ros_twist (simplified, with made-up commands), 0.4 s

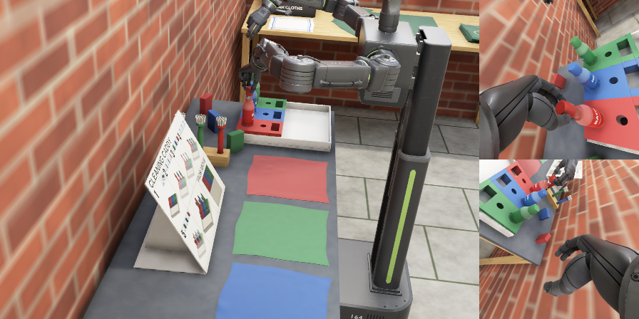R 545 -365 272, 40 -13 -91, 32 95 0, 50, tips 12 8 104, 20 71 106, 6 71 105, -8 34 55, -18 32 50. L 503 32 196, 10 5 -99, -59 80 -2, 20, tips 13 -22 104, 20 -55 105, 4 -54 105, -8 -37 47, -18 -35 43. Base. Camera 292 1920 996, 11 -86 -50, -99 -15 4

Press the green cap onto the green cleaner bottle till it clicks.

right_twist: {linear: {x: 0.000, y: 0.000, z: 0.000}, angular: {x: 0.00, y: 0.00, z: 0.00}}
right_gripper: {position: 0.050}
right_thumb: {thumb_x: 0.000, thumb_y: 0.000, thumb_z: 0.000}
right_index: {index_x: 0.000, index_y: 0.000, index_z: 0.000}
right_middle: {middle_x: 0.000, middle_y: 0.000, middle_z: 0.000}
right_ring: {ring_x: 0.000, ring_y: 0.000, ring_z: 0.000}
right_little: {little_x: 0.000, little_y: 0.000, little_z: 0.000}
left_twist: {linear: {x: 0.000, y: -0.002, z: -0.021}, angular: {x: -0.01, y: 0.02, z: 0.00}}
left_gripper: {position: 0.004}
left_thumb: {thumb_x: -0.002, thumb_y: 0.001, thumb_z: 0.000}
left_index: {index_x: 0.000, index_y: 0.000, index_z: 0.000}
left_middle: {middle_x: 0.000, middle_y: 0.000, middle_z: 0.000}
left_ring: {ring_x: 0.000, ring_y: 0.000, ring_z: 0.000}
left_little: {little_x: 0.000, little_y: 0.000, little_z: 0.000}
cmd_vel: {linear: {x: 0.000, y: 0.000}, angular: {z: 0.000}}
